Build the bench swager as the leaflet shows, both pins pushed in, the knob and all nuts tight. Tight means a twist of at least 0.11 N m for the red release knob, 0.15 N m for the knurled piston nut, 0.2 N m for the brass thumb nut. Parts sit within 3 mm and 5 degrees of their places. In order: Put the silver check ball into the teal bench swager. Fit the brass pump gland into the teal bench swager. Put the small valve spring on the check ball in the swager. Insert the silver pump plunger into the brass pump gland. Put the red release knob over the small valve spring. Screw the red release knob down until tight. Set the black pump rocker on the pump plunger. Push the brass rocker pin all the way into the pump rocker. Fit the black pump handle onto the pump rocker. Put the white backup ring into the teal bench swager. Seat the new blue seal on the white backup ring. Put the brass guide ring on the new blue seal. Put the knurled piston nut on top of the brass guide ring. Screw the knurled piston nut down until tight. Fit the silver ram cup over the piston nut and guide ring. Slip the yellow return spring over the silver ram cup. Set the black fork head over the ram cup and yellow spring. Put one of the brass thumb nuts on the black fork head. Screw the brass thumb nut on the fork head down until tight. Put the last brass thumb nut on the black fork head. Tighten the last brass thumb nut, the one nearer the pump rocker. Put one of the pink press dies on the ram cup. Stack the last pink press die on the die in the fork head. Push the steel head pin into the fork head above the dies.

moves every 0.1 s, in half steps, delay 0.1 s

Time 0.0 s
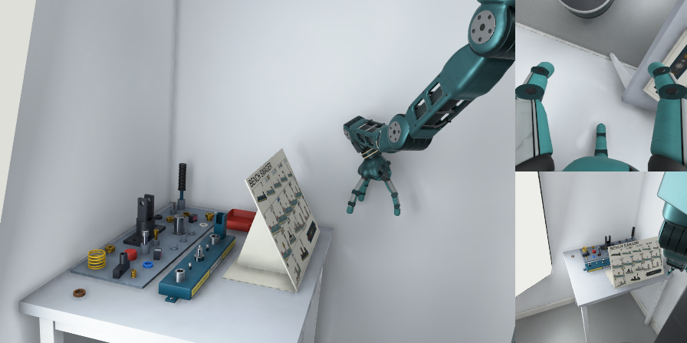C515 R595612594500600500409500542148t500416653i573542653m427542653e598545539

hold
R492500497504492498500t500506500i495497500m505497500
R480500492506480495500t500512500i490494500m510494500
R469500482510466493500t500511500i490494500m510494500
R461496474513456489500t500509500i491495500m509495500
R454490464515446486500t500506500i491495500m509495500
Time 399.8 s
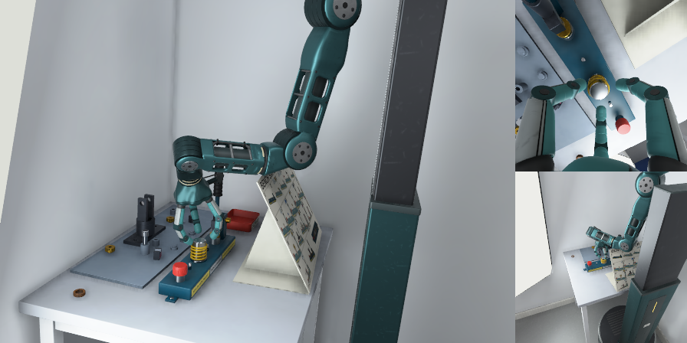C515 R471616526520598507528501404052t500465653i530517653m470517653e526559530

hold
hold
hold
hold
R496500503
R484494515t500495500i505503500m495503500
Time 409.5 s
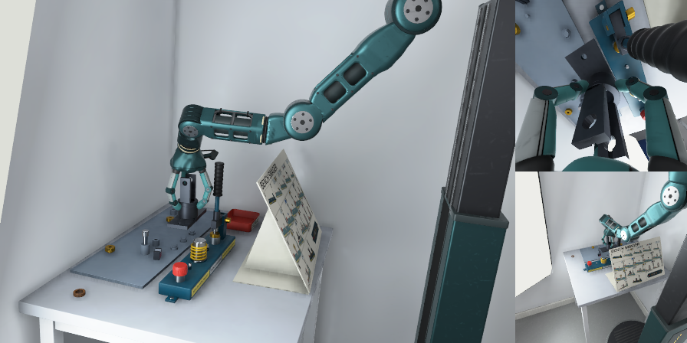C515 R460605550503600500530499405047t500470652i528516652m472516652e529540529

R504490497i463481478m537482478
R510476486500500500500i463482478m537482478
R513466471500500498500i463482478m537483478
R521470446499502494500i463482478m537483478
R531484423498502490500i463482478m537483478
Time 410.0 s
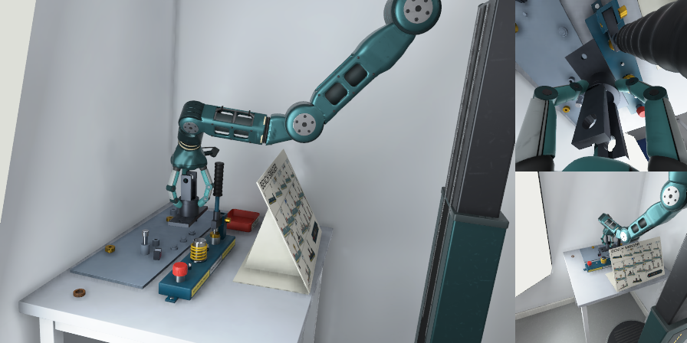C515 R461602546504600499530498405047t500470652i528516652m472516652e530541527

R539498412496502490500i463482478m537483478
R539506420495502493500i463482478m537483478
R530516442495502495500i463482478m537483478
R519524468497502496500i463482478m537483478
R508516488i463482478m537483478
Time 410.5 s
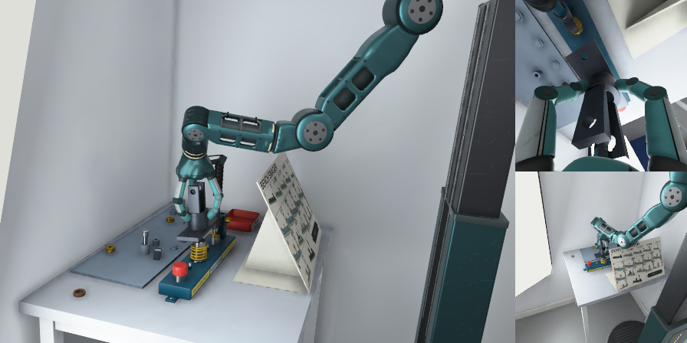C515 R469605528510599497528494404047t500470652i528516652m472516652e534544520

Ri463482478m537483478
R500494502i463482478m537483478
Ri463482478m537483478
R502494500i463482478m537483478
R500502500i463482478m537483478
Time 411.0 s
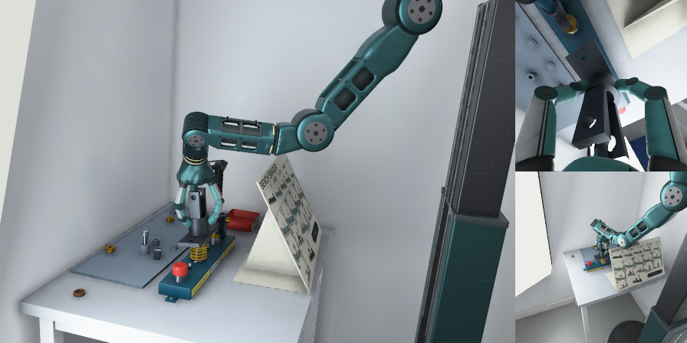C515 R470607527511599496528493404047t500470652i528516652m472516652e535545519

R498510502i463482478m537483478
R496516503500500498500i463482478m537483478
R496514503i463482478m537483478
R498510502500498500500i463482479m537483478
R500506502i463482479m537483478
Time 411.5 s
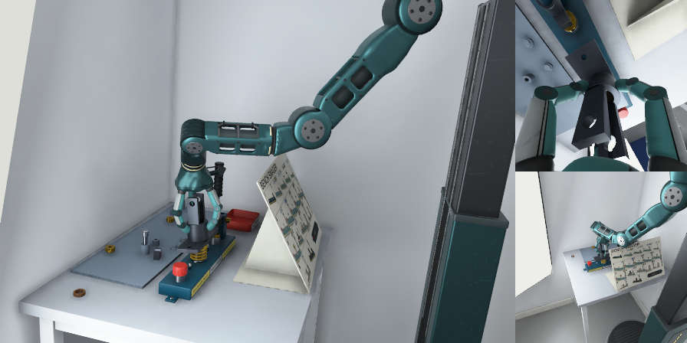C515 R469612527512599496528493404047t500470652i528516652m472516652e533543519

R502500500i462482479m537483478
R502496500i462482479m537483478
R506494499i462482479m537483478
R508494499i462482478m538483477
R508494499i462482478m538483477
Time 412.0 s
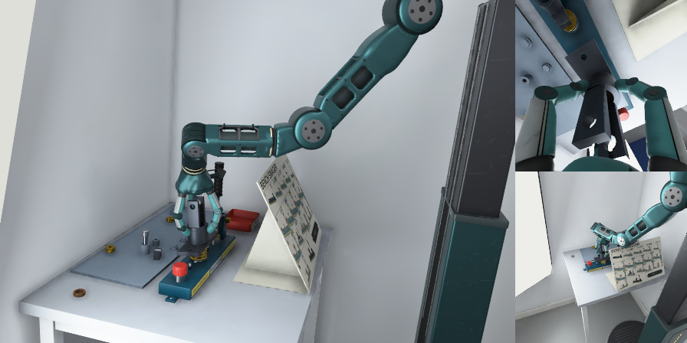C515 R470613527511599496529493404047t500470652i528516652m472516652e533544519

R508494499i462482478m538483477
R508494499500500502500i462482478m538483477
R508494497501500504500i462482478m538483478
R506496497501500506500i462482478m538483478
R506498499501500508500i462482478m538483478
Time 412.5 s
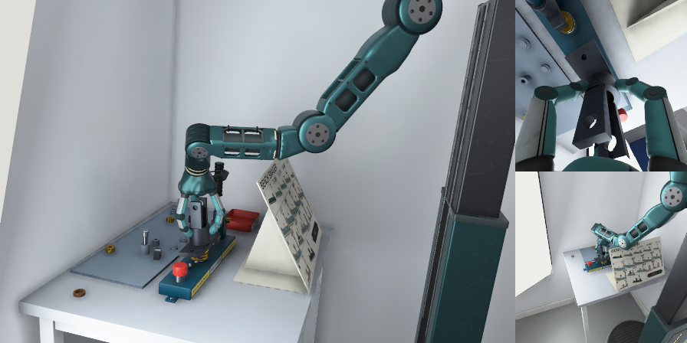C515 R471614527509600497529494404047t500470652i528516652m472516652e536545519

R504498499502500510500t500527488i462482478m538483478
R504500499504500510500i462482478m538483478
R502500500503500508500i462482478m538483478
R502502500501500506500i462482478m538483478
Ri462482478m538483478
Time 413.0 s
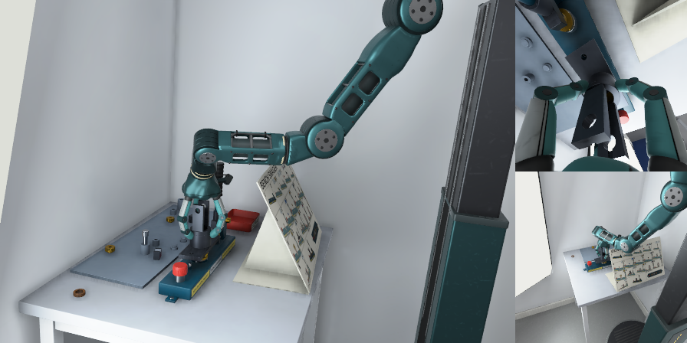C515 R471615527502600499529498404047t500470652i528516652m472516652e540548519

R500494500500500502500i462482478m538483478
Ri462482478m538483478
Ri462482478m538483478
R502494500i462482478m538483478
R502498500i462482478m538483478
R502502500i462482478m538483478
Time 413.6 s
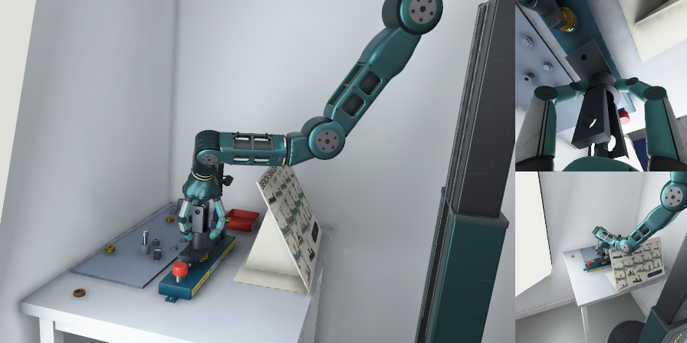C515 R471616527501600499529499404047t500470652i528516652m472516652e541549519

R500504502i462482478m538483478
R500504502500500502500i462482478m538483478
R502504500i462482478m538483477
R502504500i462482478m538484477
R502504500i462482478m538484477
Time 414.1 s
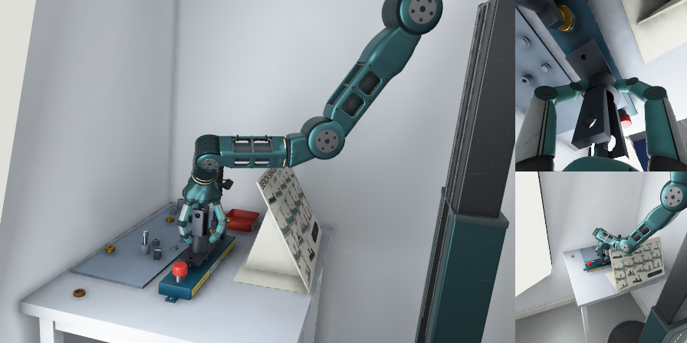C515 R471619527500600499529499404047t500470652i528516652m472516652e541549519

R502504500t500526488i462482478m538484478
R502506500i462482478m538484478
R502506500i462482478m538484478
R502508500i462482478m538484478
R502508500i462482478m538484477
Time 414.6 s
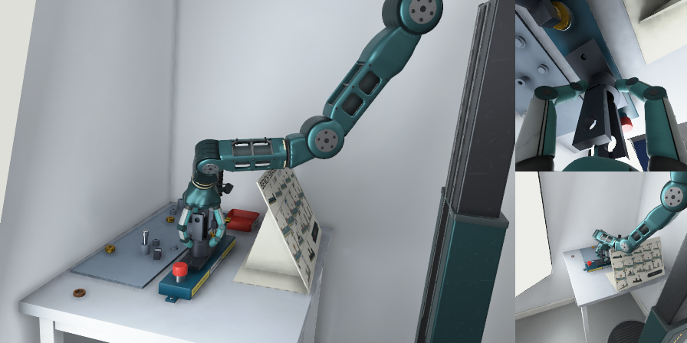C515 R471621527500600499529499404047t500470652i528516652m472516652e540548519

R502508502i461482477m538484477
Ri461482477m538484477
R500494502i461482478m538484477
Ri462483478m539484477
Ri461483478m539484477
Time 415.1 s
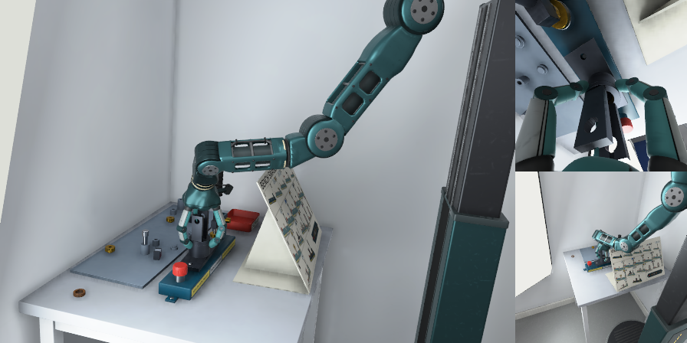C515 R471621527500600500529500404046t500470652i528516652m472516652e540548519

Ri461483478m539484477
Ri461483478m539484477
Ri461483478m539484477
Ri461483478m539484477
R501498504i461483478m539484477
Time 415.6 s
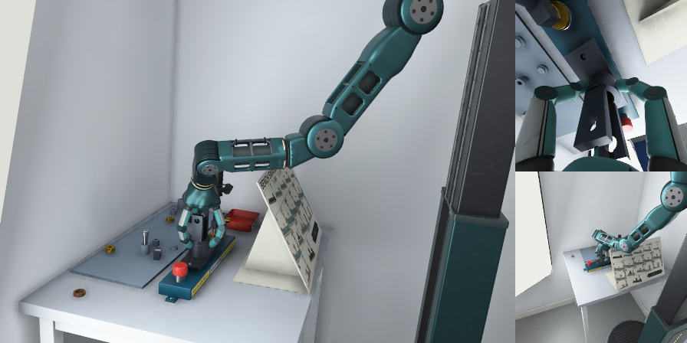C515 R471621527500600500529500404046t500470652i528516652m472516652e540548519

R501500504i461483478m539484477
R500500502t500525489i461483478m539484477
Ri461483478m539484477
R502500500i461483477m539484477
Ri461483477m539484476
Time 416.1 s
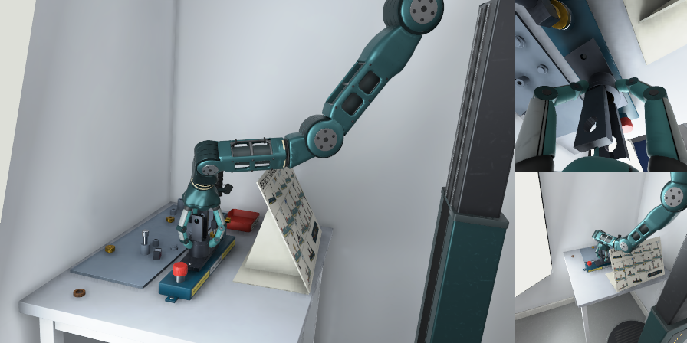C515 R471622527500600500529500404046t500470652i528516652m472516652e540548519

Ri461483477m539484476
R504498501i461483478m539484477
R505498503i461483477m539484476
R503500506i461483477m539484477
R499496504i461483477m538484477
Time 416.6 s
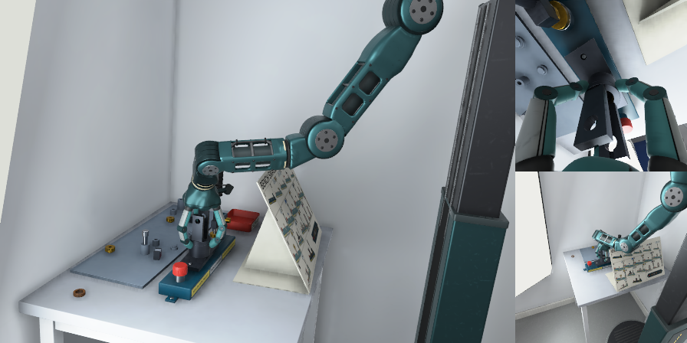C515 R472622527500600500529500404047t500470652i528516652m472516652e540548519

R498492502i461483477m538484478
R500490500i461483477m538484477
R500492500i461483477m539484477
R500496500i461483477m539484477
R500502500i461483477m539484477
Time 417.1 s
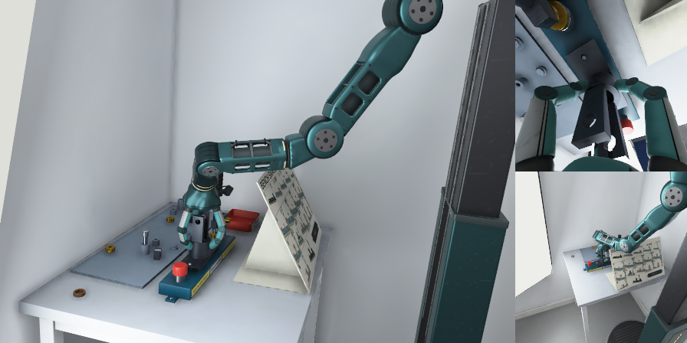C515 R471623527500600499529499404047t500470652i528516652m473516652e540548519

Ri461483477m539484477
Ri461483478m539484477
Ri461483477m539484477
Ri461483477m539484477
R500494500i461483477m539484477
Ri461483478m539484477
Ri461483477m539484477
Ri461483477m539484477
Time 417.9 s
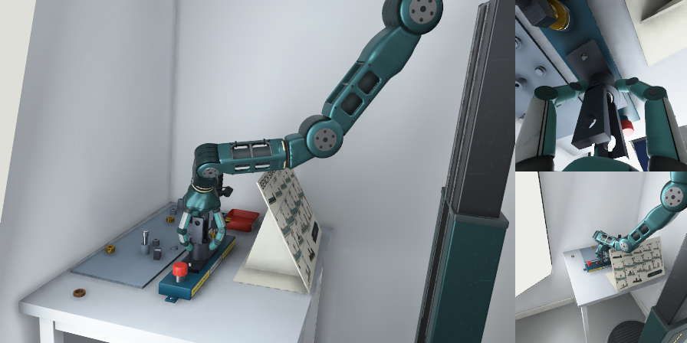C515 R471623527500600499529499404047t500470652i528516652m473516652e540548519

R502492500i461483477m539484477
Ri461483477m539484477
Ri461483477m539484477
Rt500525489i461483477m539484477
Ri461483477m539484477
R500500500t500513495i478491491m522491491
Rt500501500i499500500m501500500
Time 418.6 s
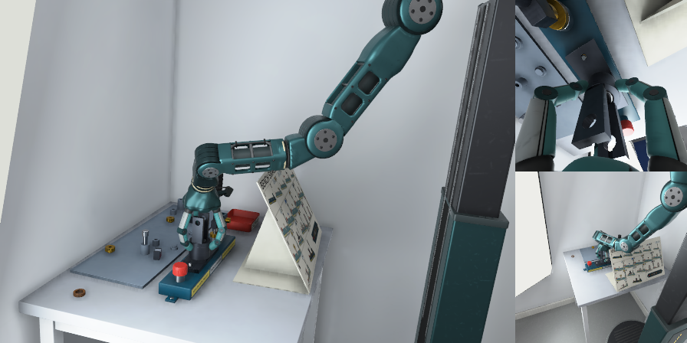C515 R471623527500600499529499404047t500470652i528516652m473516652e540548519

R502498500t500499500i501500500m499500500
Rt500499500i501501500m499501500
Rt500498500i501501500m499501500
Rt500498500i501501500m499501500
Rt500493500i505503500m495503500
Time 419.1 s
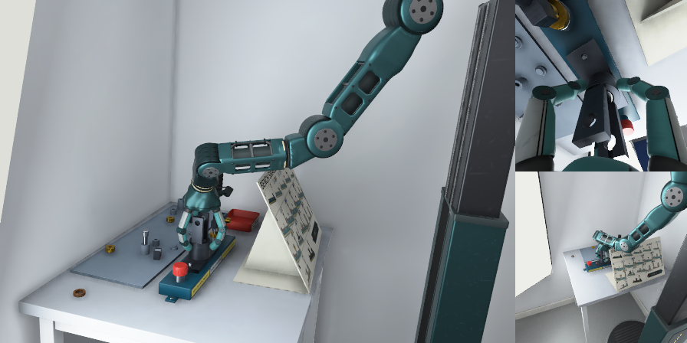C515 R471623527500600499529499404053t500467652i531518653m470517653e540548519

hold
Ri503502500
hold
R500494500
R500480500
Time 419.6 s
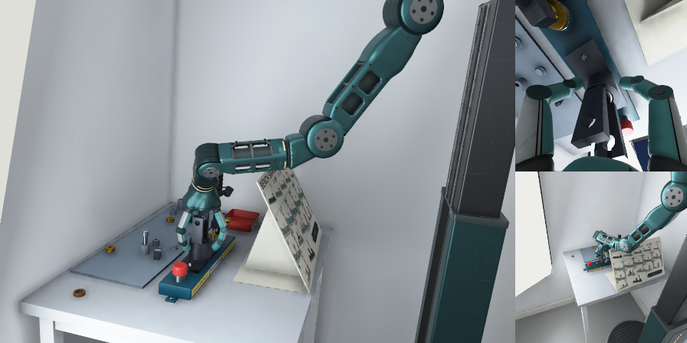C515 R472623527500600499529499404064t500460652i535520653m465520653e540548519

R500462500
R500446500
R500434500
R500430500
R500432500
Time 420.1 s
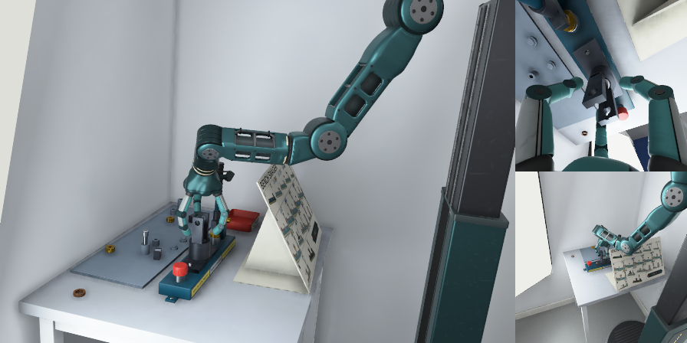C515 R471611527500600499529499404064t500460652i535520653m465520653e542549519

R500440500
R500458500
R500480500
hold
hold
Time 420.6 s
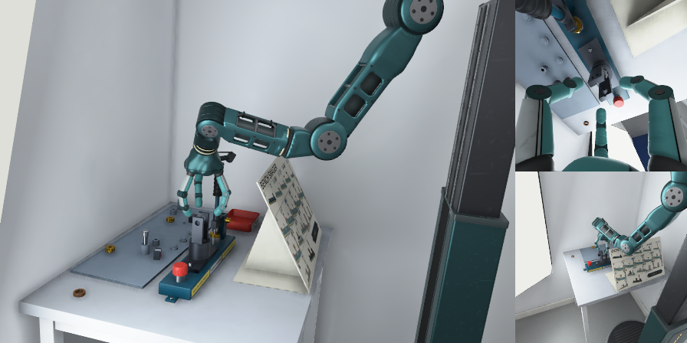C515 R472600527500600499529499404064t500460652i535520653m465520653e542549519

hold
hold
hold
R498500500
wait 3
B504500500
B514500500
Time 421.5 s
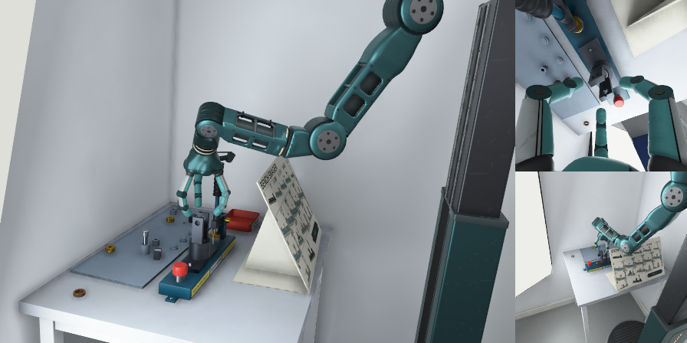C515 R471600527500600499529499404064t500460652i535520653m465520653e541549519

B530500500
B544500500
B555500500
B560500499
B561500499
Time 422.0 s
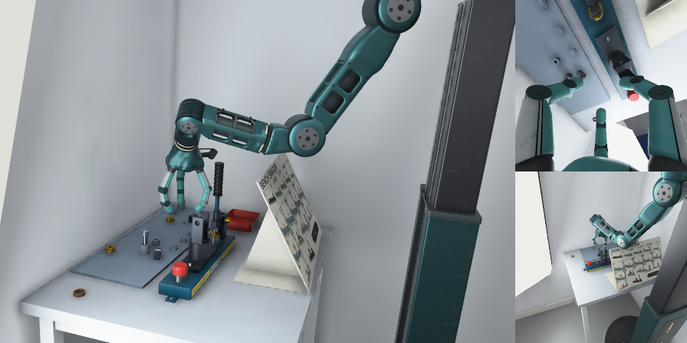C515 R456600531500600499529500404064t500460652i535520653m465520653e526549523

B556500499
B547500500
B534500500
B518500500
hold
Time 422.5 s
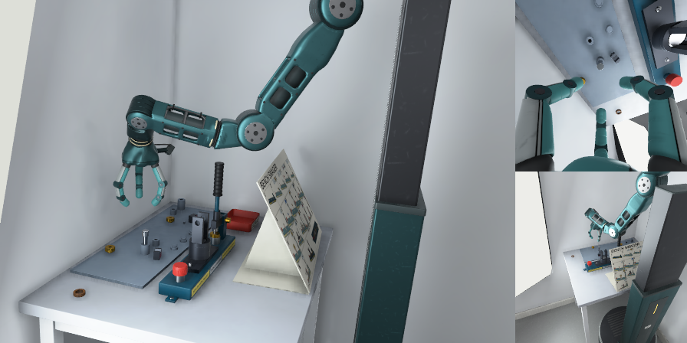C515 R429600538501600499529499404064t500460652i535520653m465520653e500549530

hold
hold
hold
hold
hold
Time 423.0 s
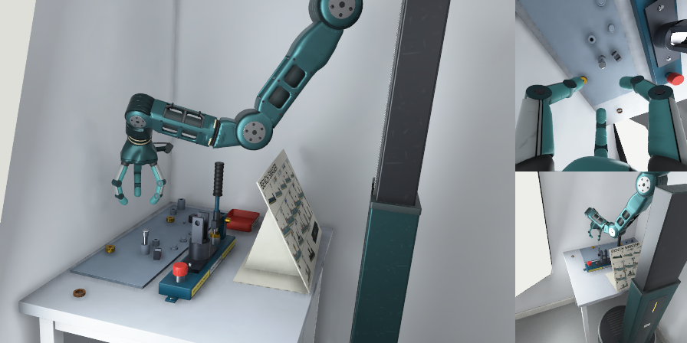C515 R429599538500600499529499404064t500460652i535520653m465520653e499549530

hold
hold
hold
hold
R478500504t500503500i496498500m503498500
